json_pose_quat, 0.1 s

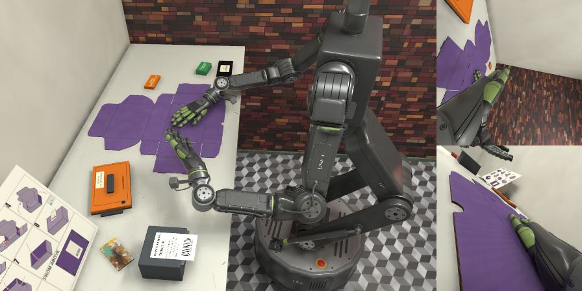R 553 41 746, 21 44 -87, 39 78 48, 29, tips 56 104 75, 27 142 99, 4 153 102, -17 145 97, -40 123 86. L 419 324 1017, 0 -74 67, -86 34 38, 30, tips 55 -104 75, 27 -143 97, 5 -153 102, -17 -145 98, -40 -123 85. Base. Camera 54 1082 1711, 26 -69 -68, -94 -33 -2
{"right": {"position": [0.553, 0.041, 0.746], "rotation": [0.054, 0.223, 0.942, 0.245], "gripper": 0.029, "thumb": [0.056, 0.104, 0.075], "index": [0.027, 0.142, 0.099], "middle": [0.004, 0.153, 0.102], "ring": [-0.017, 0.145, 0.097], "little": [-0.040, 0.123, 0.086]}, "left": {"position": [0.419, 0.324, 1.017], "rotation": [0.795, 0.355, -0.200, 0.449], "gripper": 0.030, "thumb": [0.055, -0.104, 0.075], "index": [0.027, -0.143, 0.097], "middle": [0.005, -0.153, 0.102], "ring": [-0.017, -0.145, 0.098], "little": [-0.040, -0.123, 0.085]}, "base": [0.000, 0.000, 0.000]}

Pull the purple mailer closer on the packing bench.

{"right": {"position": [0.552, 0.040, 0.740], "rotation": [0.053, 0.223, 0.942, 0.243], "thumb": [0.056, 0.104, 0.074], "index": [0.027, 0.144, 0.095], "little": [-0.040, 0.122, 0.086]}, "left": {"middle": [0.005, -0.154, 0.102], "ring": [-0.017, -0.145, 0.097]}}
